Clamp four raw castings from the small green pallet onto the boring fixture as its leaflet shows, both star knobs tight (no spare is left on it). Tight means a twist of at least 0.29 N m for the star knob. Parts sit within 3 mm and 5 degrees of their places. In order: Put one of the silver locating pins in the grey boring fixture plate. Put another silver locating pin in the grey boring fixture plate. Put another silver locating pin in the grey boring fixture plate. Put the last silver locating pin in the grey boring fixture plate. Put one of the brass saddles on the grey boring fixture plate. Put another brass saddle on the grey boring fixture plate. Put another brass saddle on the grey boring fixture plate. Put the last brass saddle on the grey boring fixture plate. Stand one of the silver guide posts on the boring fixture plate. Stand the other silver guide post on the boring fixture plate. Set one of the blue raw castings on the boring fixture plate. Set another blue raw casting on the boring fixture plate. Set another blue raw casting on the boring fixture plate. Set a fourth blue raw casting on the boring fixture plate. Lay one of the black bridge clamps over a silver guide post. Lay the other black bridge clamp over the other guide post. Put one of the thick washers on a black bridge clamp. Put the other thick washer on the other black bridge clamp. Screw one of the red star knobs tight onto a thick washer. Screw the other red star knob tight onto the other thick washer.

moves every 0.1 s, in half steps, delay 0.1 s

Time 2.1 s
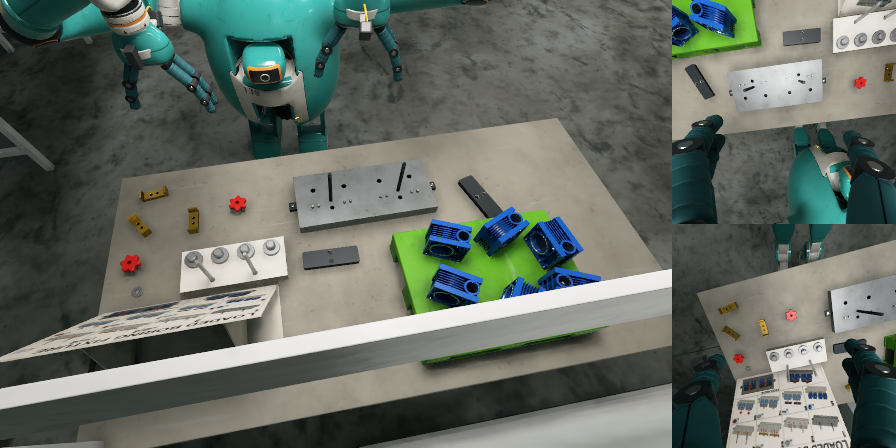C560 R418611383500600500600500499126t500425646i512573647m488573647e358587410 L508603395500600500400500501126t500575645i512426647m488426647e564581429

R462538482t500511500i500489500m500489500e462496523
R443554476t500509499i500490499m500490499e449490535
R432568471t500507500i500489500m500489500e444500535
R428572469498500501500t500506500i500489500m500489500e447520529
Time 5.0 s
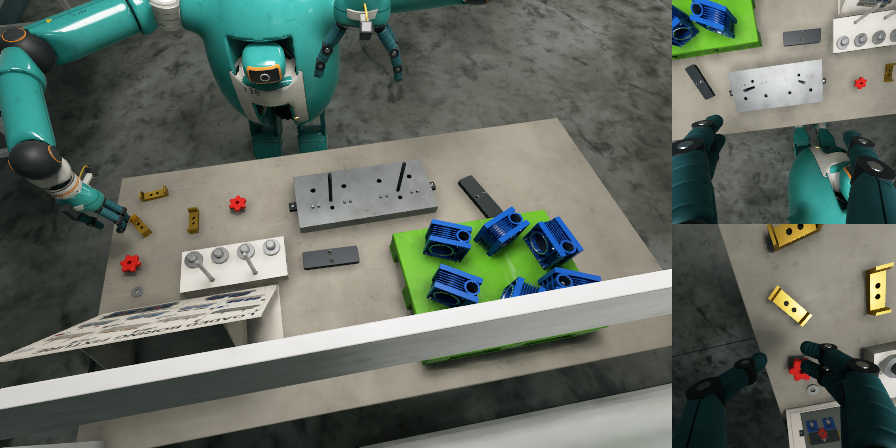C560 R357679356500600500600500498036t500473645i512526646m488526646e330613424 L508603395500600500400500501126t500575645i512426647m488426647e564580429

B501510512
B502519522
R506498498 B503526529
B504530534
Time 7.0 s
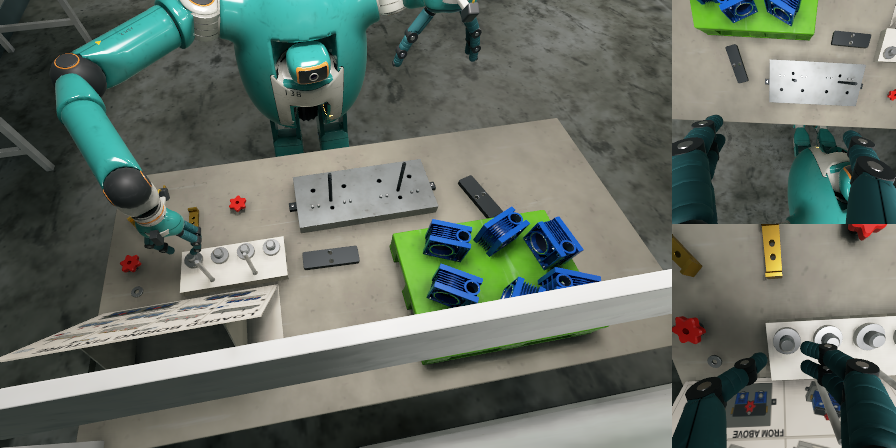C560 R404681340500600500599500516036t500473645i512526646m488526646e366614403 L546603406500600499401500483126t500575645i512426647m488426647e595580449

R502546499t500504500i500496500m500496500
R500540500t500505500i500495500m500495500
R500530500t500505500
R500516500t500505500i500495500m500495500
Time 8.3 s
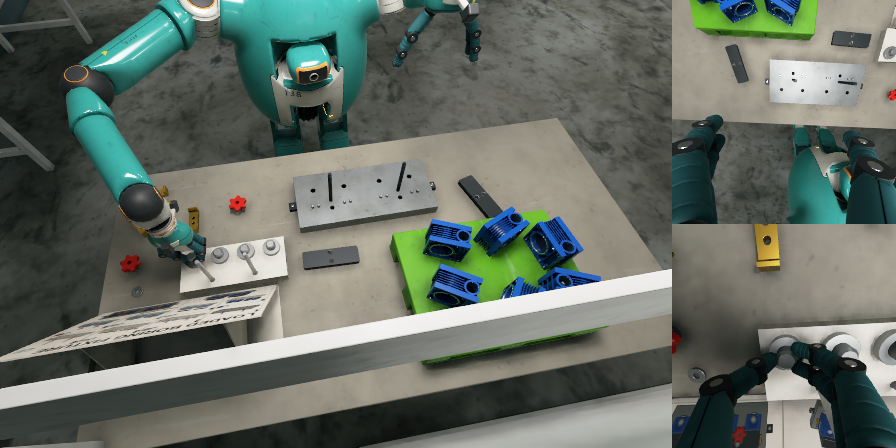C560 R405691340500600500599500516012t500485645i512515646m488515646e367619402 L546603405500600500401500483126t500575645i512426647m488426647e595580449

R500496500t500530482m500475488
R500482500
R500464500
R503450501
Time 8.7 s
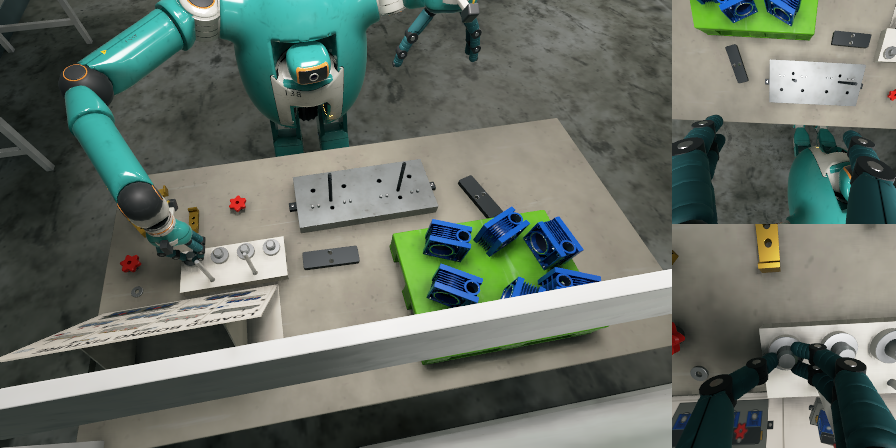C560 R405688340500600500599500516012t500486644i512515646m488514646e367619402 L546603405500600500401500483126t500575645i512426647m488426647e595580449

R508444504
R527444518
R550448534e498470501
R568462548e503476498
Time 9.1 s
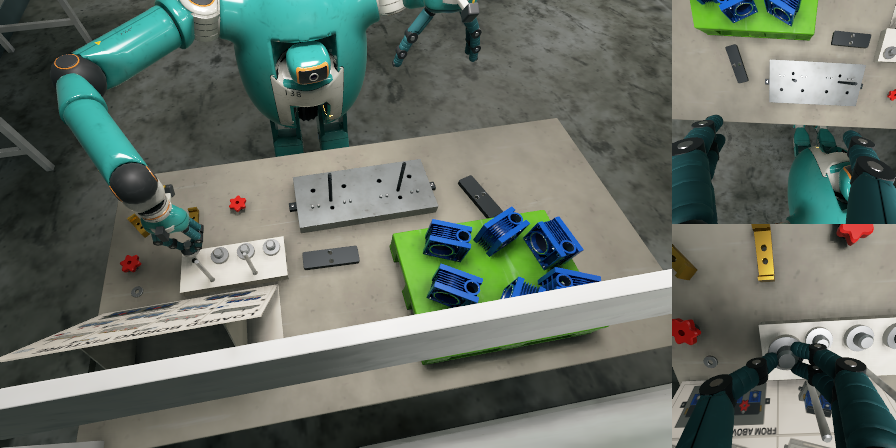C560 R409677343500600500599500516012t500486644i512515646m488514646e366614403 L546603405500600500401500483126t500575645i512426647m488426647e595580449

R579478556e510488493
R585490558e515496490
R585498558e522500485
R584502559
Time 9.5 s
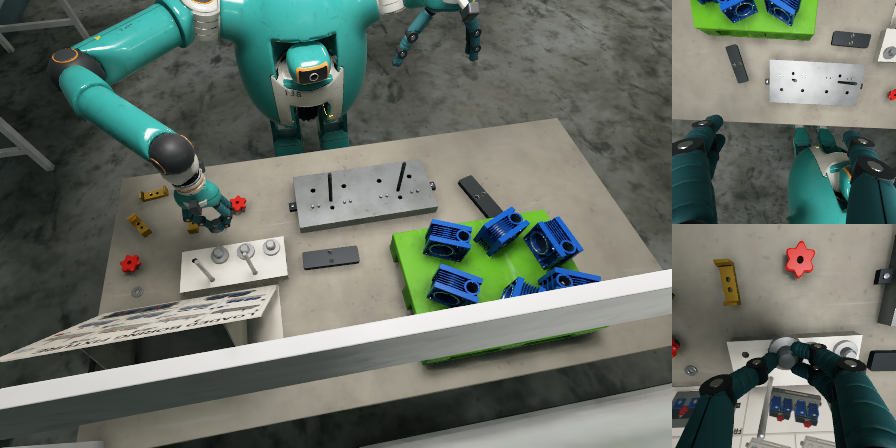C560 R426673355499600499599501516012t500486644i512515646m488514646e368610402 L546603406500600500401500483126t500575645i512426647m488426647e595580449

R584504559
R584508559
R585508558
R585510558501500497500
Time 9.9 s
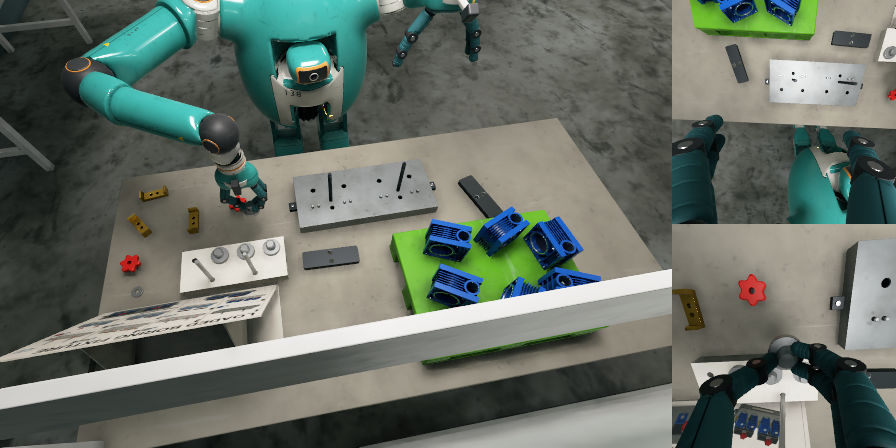C560 R444674368499600500599501516011t500486644i512515646m488514646e375612397 L546603405500600500401500483126t500575645i512426647m488426647e595580449

R584512559e554508473
R584512559
R582514558
R581518556
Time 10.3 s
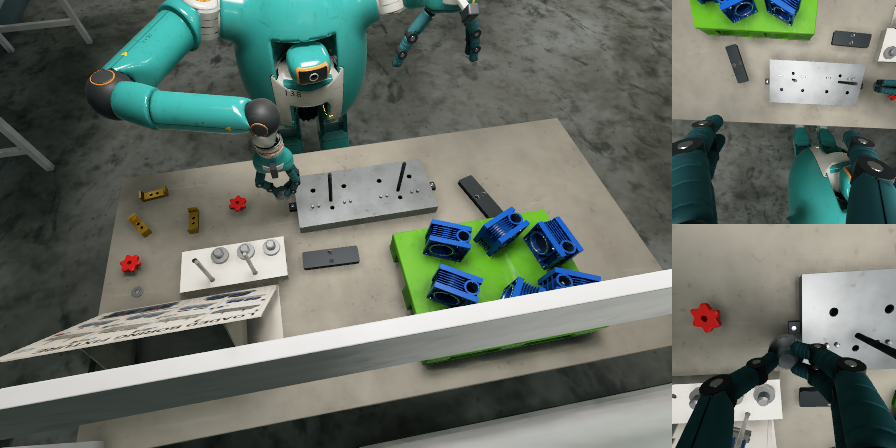C560 R462677381500600499599500516011t500486644i512515646m488514646e387614391 L546603405500600500401500483126t500575645i512426647m488426647e595580449

R577520554
R561524543
R539524529
R520516515t500529483i500474487
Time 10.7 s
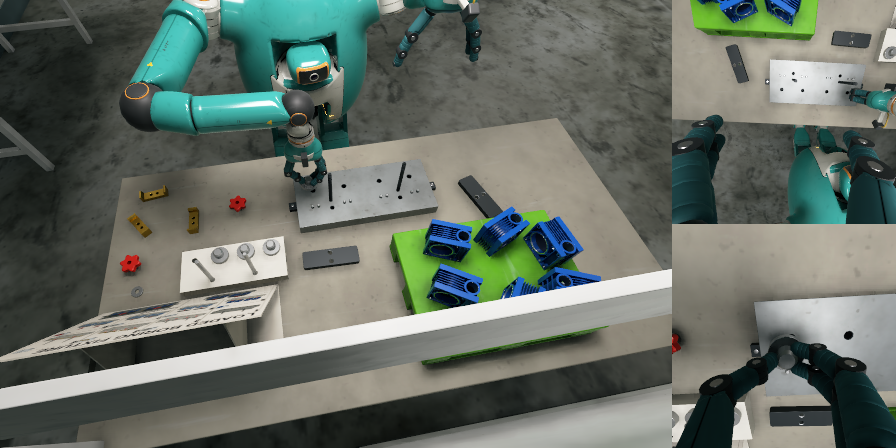C560 R477682391499600499599501516011t500486644i512515646m488514646e402619387 L546603405500600500401500483126t500575645i512426647m488426647e595580449

hold
hold
hold
hold
R498506497
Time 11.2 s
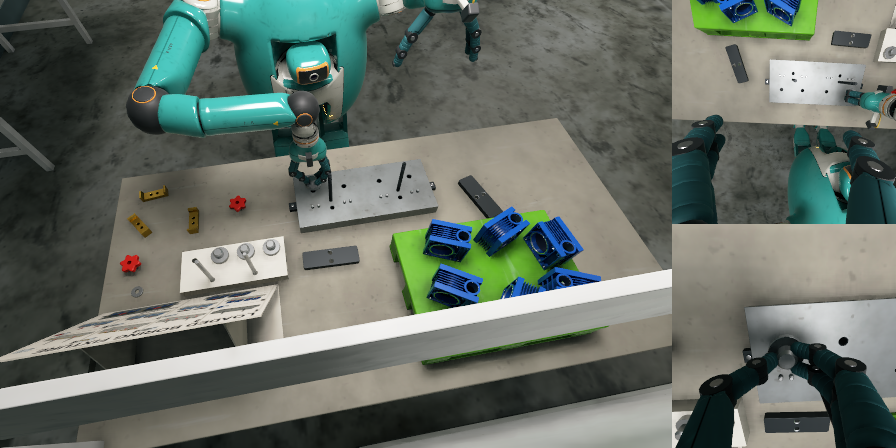C560 R478684392500600499599500516011t500486644i512515646m488514646e405620387 L546603405500600500401500483126t500575645i512426647m488426647e595580449

R498512494
R499512496
R499508498
R500508500
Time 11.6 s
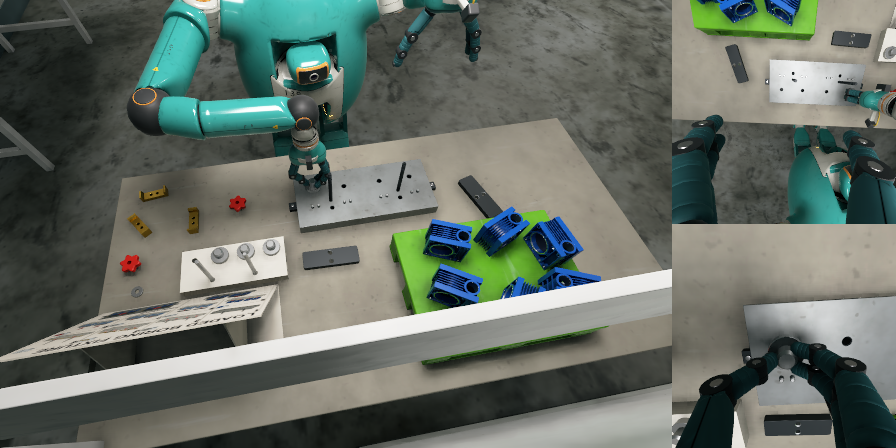C560 R478686391500600500599500516011t500486644i512515646m488514646e404622387 L546603405500600500401500483126t500575645i512426647m488426647e595580449

R500510500
R500518500
R500524500
R500516500
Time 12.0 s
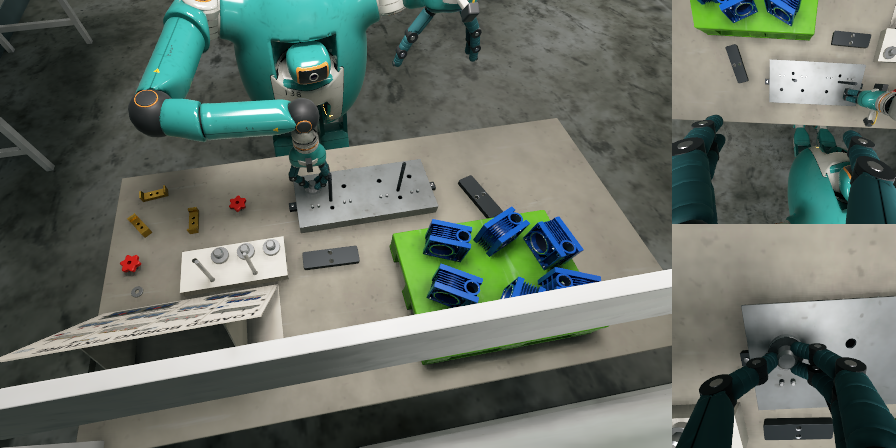C560 R478688391500600500599500516011t500486644i512515646m488514646e404623387 L546603406500600499401500483126t500575645i512426647m488426647e595580449

hold
hold
hold
Rt500523489i500480491m500481492
Rt500508497i500493498m500493498
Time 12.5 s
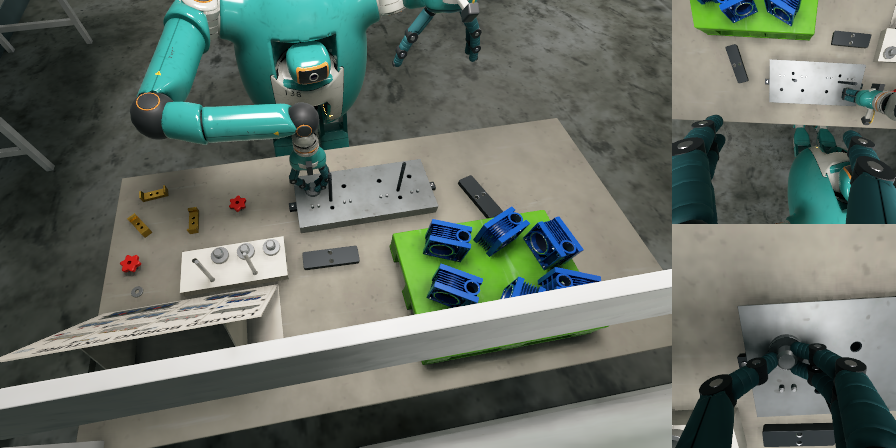C560 R478690391500600500599500516011t500486644i512515646m488514646e404624387 L546603405500600500401500483126t500575645i512426647m488426647e595580449

Rt500499500i500501500m500501500
R500500500t500498500i500502500m500502500
R500500500t500497500i500503500m500503500
Rt500497500i500504500m500504500
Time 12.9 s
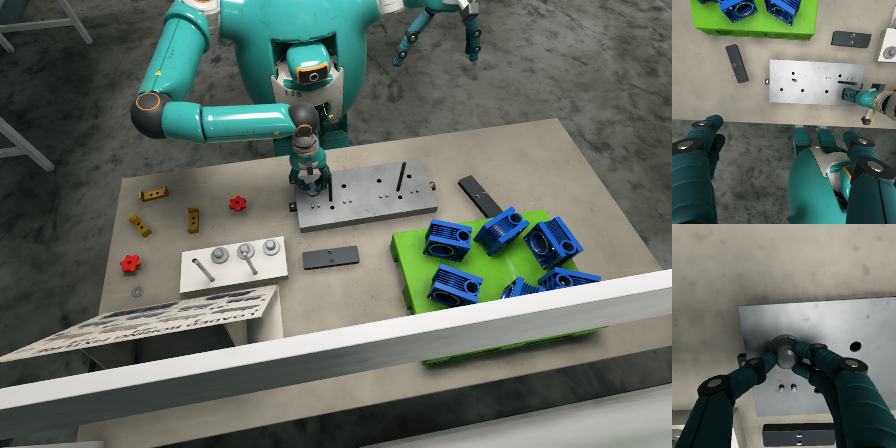C560 R478690391500600500599500516016t500483645i512517646m488516646e404624387 L546603405500600500401500483126t500575645i512426647m488426647e595580449

Rt500493500i500507500m500507500
Ri500508500m500507500
Ri500505500m500504500
Ri500501500
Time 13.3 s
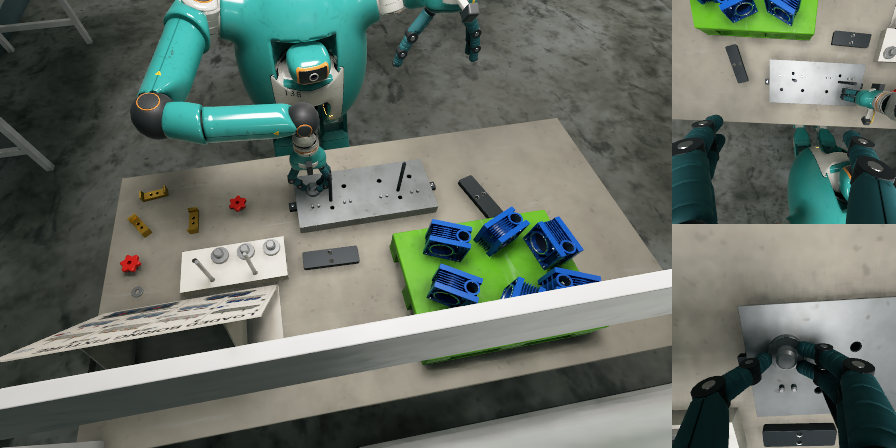C560 R478690391500600500599500516028t500477645i512523646m488522646e404624387 L546603405500600500401500483126t500575645i512426647m488426647e595580449

R500502500
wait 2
R500500500
R500488500t500497501i500502501m500503501
R500468500
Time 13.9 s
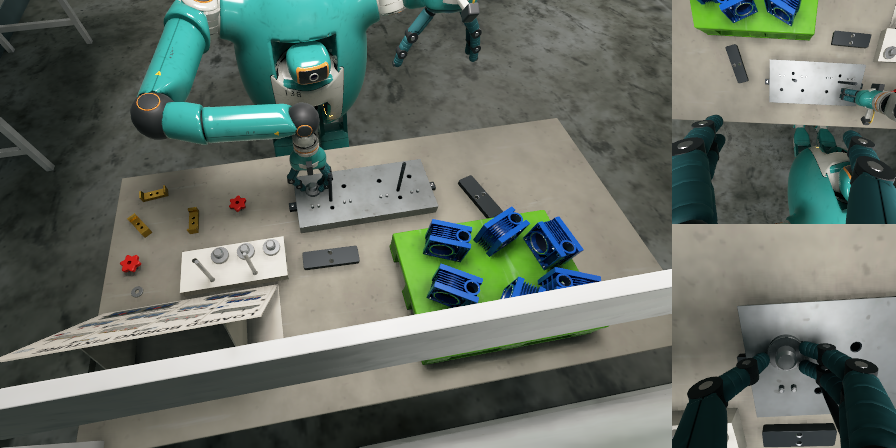C560 R478691391500600500599500516031t500476645i512524646m488524646e404624387 L546603405500600500401500483126t500575645i512426647m488426647e595580449

R494442499m500502500e493460497
R484420498t500499500i500501500e486446500
R467412494
R444420489
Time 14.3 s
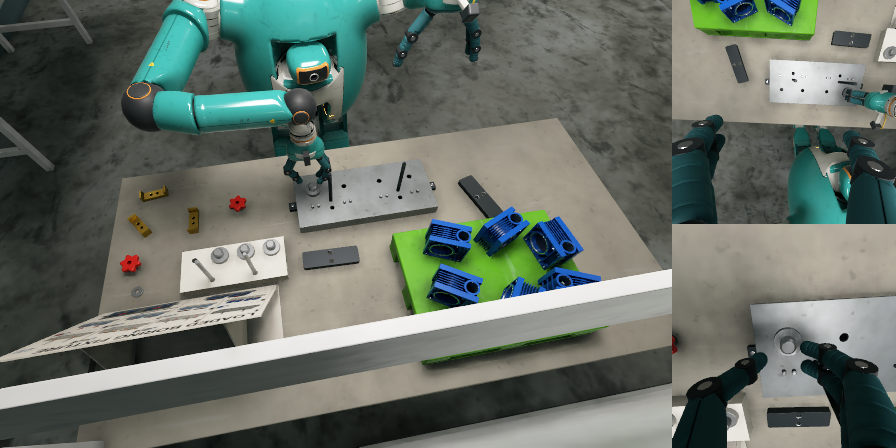C560 R476679391500600499599500516036t500473646i512526647m488526647e403617387 L546603405500600500401500483126t500575645i512426647m488426647e595580449

R423442482
R410464474
R406486464
R408502456501500502500
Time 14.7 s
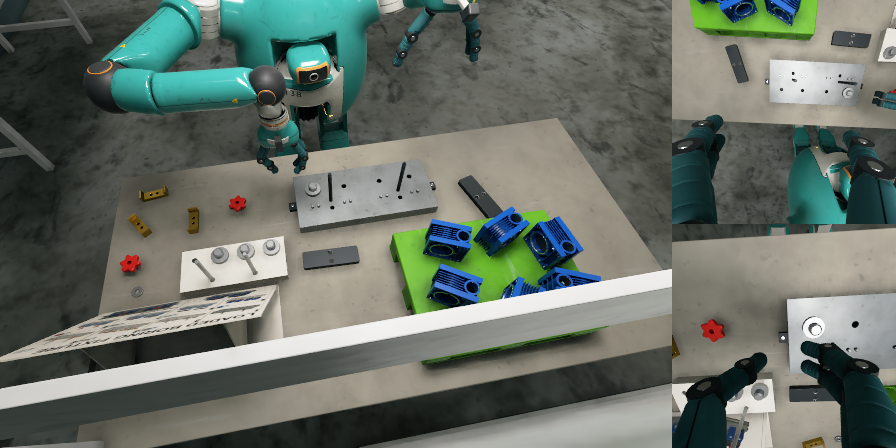C560 R461666387500600499599500516036t500473646i512526647m488526647e387609391 L546603405500600500401499483126t500575645i512426647m488426647e595580449

R411514447
R416522441e443500534
R422528434e459502528
R430530429
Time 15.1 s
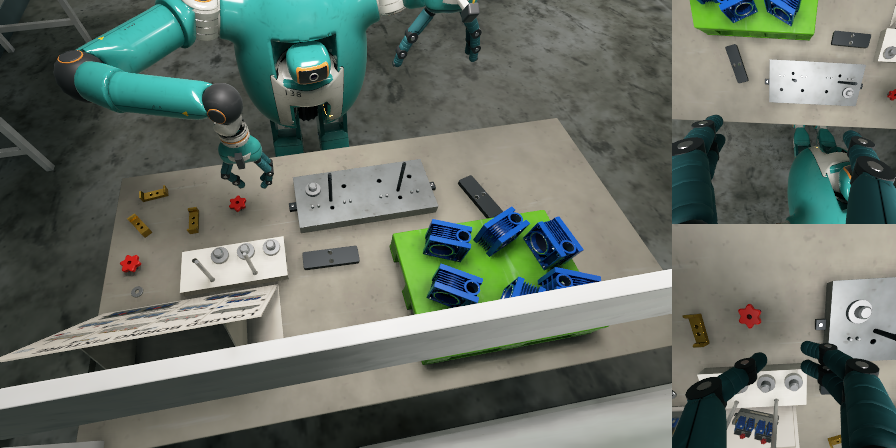C560 R442668376500600500599500516036t500473646i512526647m488526647e371609399 L546603405500600500401500483126t500575645i512426647m488426647e595580449

R437530422
R444534417
R452536414
R459536414
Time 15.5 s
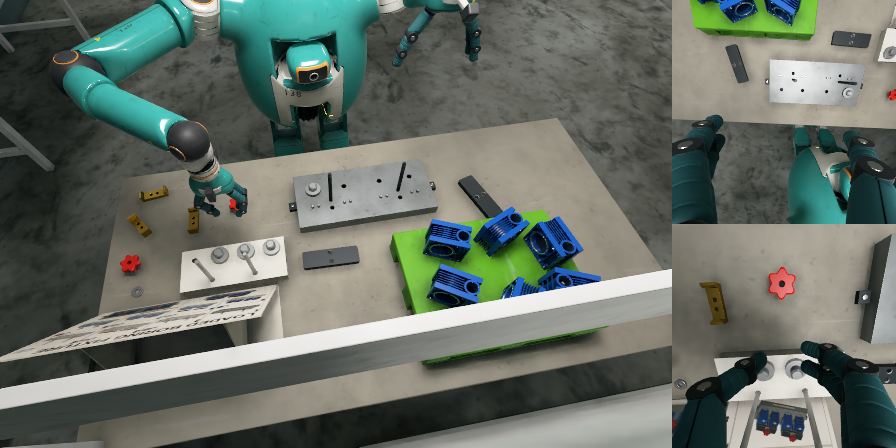C560 R428674360500600501599500516036t500473646i512526647m488526647e367612402 L546603405500600500401500483126t500575645i512426647m488426647e595580449

R470538426
R481536443
R491526465498500501500
R497512488
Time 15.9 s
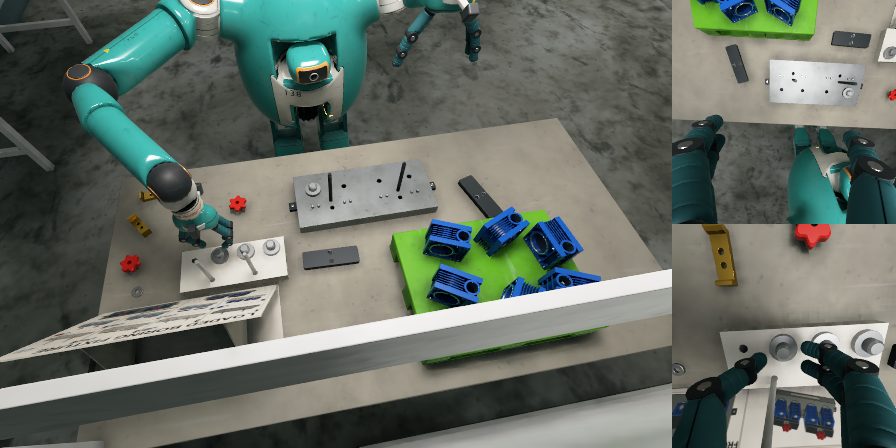C560 R421682344500600501599500516036t500473646i512526647m488526647e372617399 L546603405500600500401500483126t500575645i512426647m488426647e595580449

hold
R500500500
hold
hold
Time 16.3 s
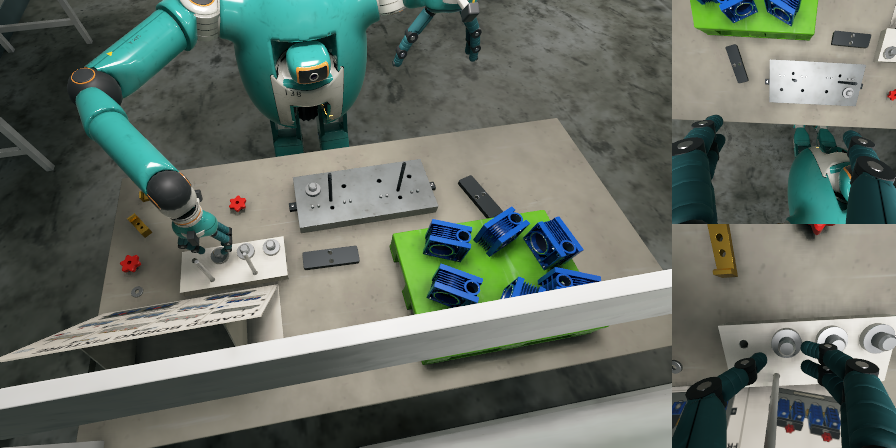C560 R420684342500600500599500516036t500473646i512526647m488526647e373618398 L546603406500600499401500483126t500575645i512426647m488426647e595580449

R503514501
R502528503t500505500i500495500m500496500
R502534503i500494500m500495500
R501528502t500505500e503506498
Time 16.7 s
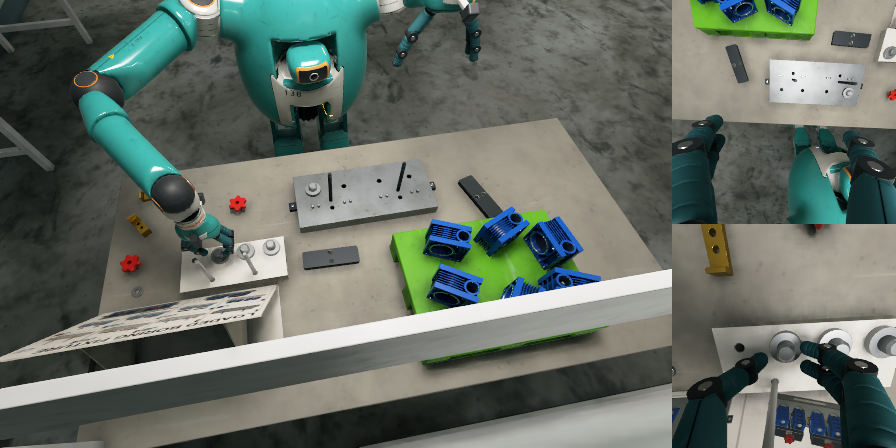C560 R421688342500600500599500516032t500475646i512524647m488524647e373620398 L546603405500600500401500483126t500575645i512426647m488426647e595580449

R500518500t500505500i500494500m500495500
Rt500505500i500494500m500495500
Rt500505500i500494500m500495500
Rt500505500i500494500m500495500
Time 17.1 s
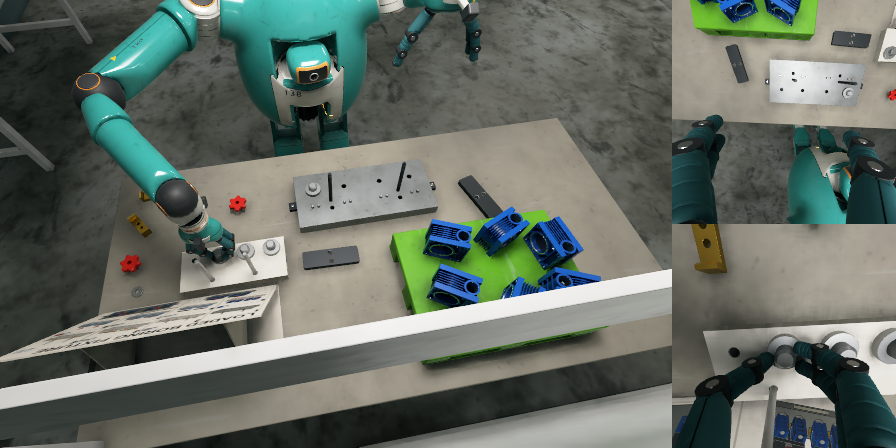C560 R421691342500600500599500516020t500481646i512517647m488519647e374620398 L546603406500600499401500483126t500575645i512426647m488426647e595580449

Rt500501500i500499500m500495500
Rm500495500
Rm500495500
Rt500514494i500489496m500492496
Rt500526487i500479491m500483492
Rt500530484i500476489m500479490
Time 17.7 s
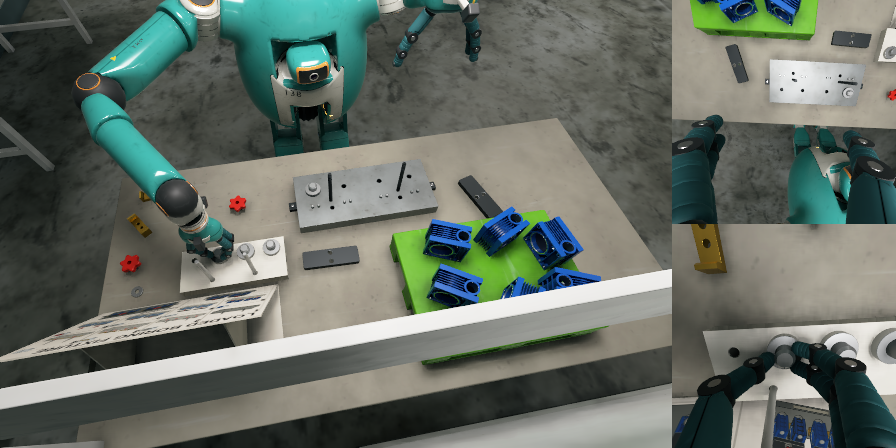C560 R421691342500600500599500516015t500483646i512516647m488513647e374620398 L546603405500600500401500483126t500575645i512426647m488426647e595580449

R500496500t500524488i500480492m500484493 L501502502
R500480500 L513518508e513504520
R500460500 L527538518e526506543
R504444499t500526487i500477490m500482492 L543558529e537514562
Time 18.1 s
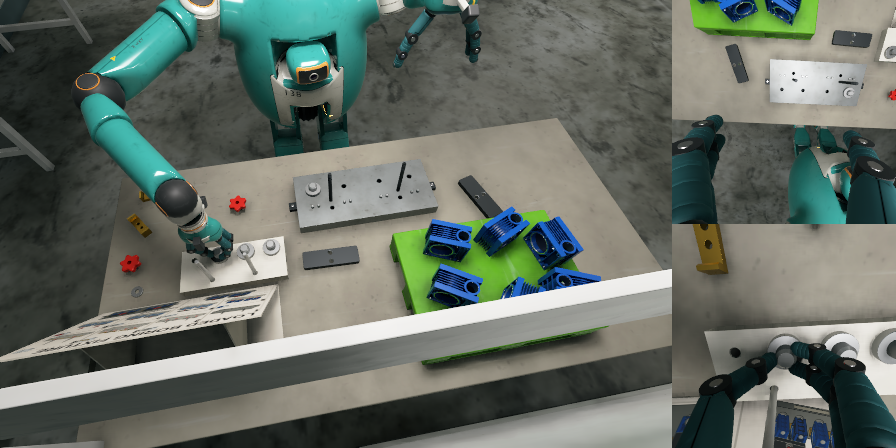C560 R421690342500600501599500516012t500485645i512515647m488512646e374620398 L547605406500600500401500483126t500575645i512426647m488426647e596581451

R514440503t500525487m500483492 L555574535
R542436505t500526487m500482492 L560582539
R569436509t500529484i500474488m500480490 L560584539
R589446514t500531481i500472486m500477488 L560584539
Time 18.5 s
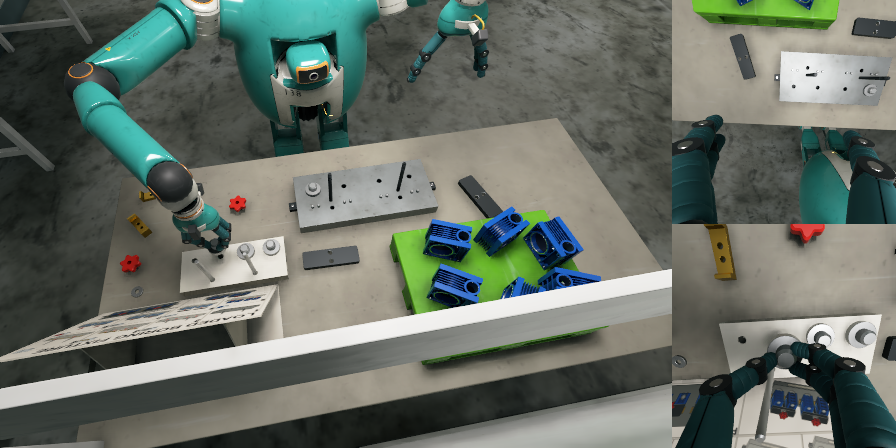C560 R425677343500600500599500516011t500485645i512515647m488512646e375614397 L558620413500600499401500483126t500575645i512426647m488426647e604585466

R599456518 L560582539
R602466523 L560582539
R604470526t500531482e567484474 L557580539
R603476532e568484476 L548566532
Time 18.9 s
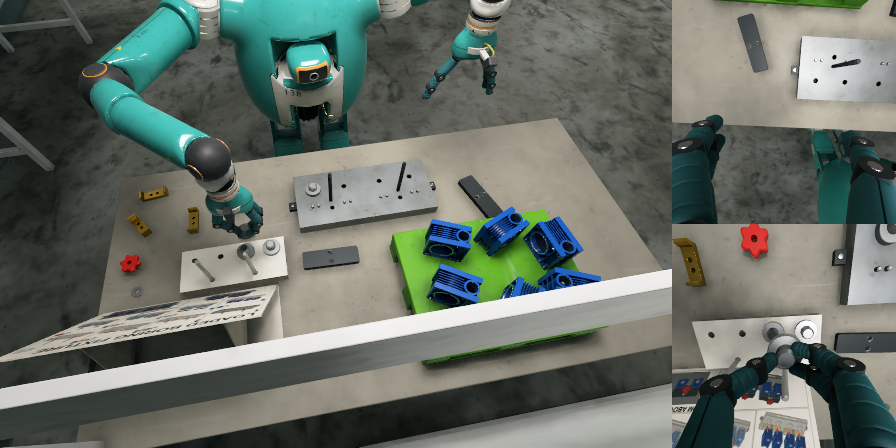C560 R445667347500600500599500516011t500486644i512515647m488512646e387611392 L571638422500600500401500483126t500575645i512426647m488426647e608589486

R604478536 L536548524
R602480540 L518526512
R598482542
R597486548 L500500500
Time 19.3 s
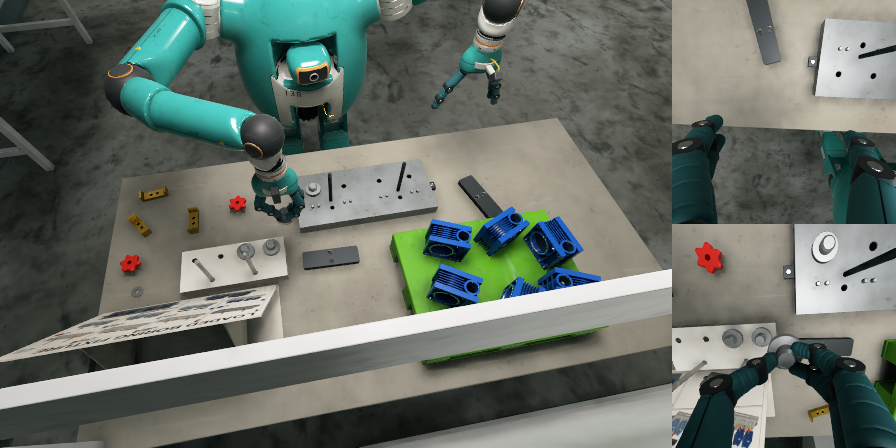C560 R468662355499600500599501516011t500486644i512515647m488512646e402609387 L579649427500600500401500483126t500575645i512426647m488426647e608589496

R596486553
R594488557e575486500
R592492561
R590498565
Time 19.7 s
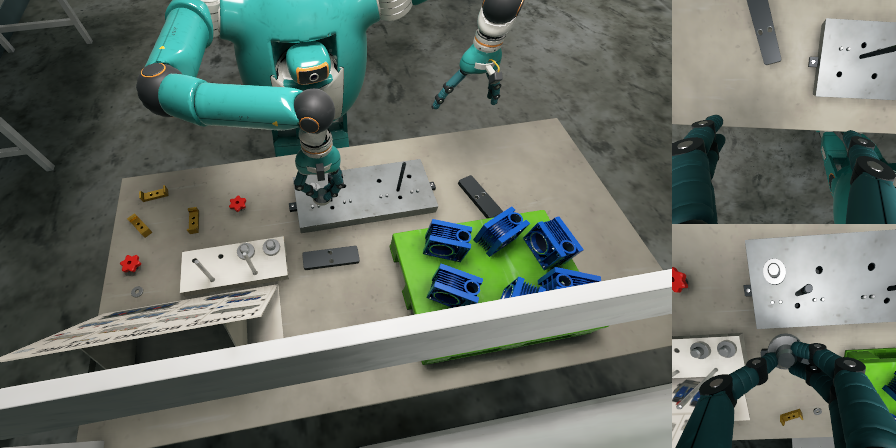C560 R489660366499600500599501516011t500486644i512515647m488512646e418607386 L579649427500600499401500483126t500575645i512426647m488426647e608589496

R586506567
R583512569
R580518572
R574532573
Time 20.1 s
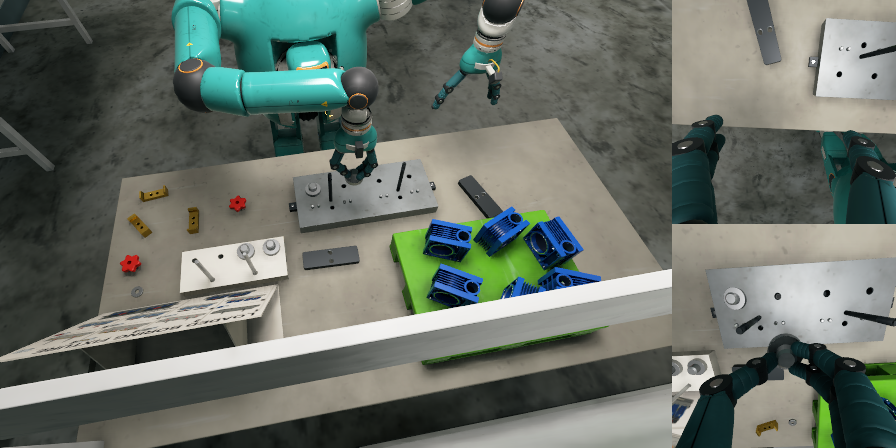C560 R508661380499600500599501516011t500486644i512515647m488512646e435608389 L579649427500600500401500483126t500575645i512426647m488426647e608589496

R566548569e562518521
R552568559500498500500
R539580546
R522576529
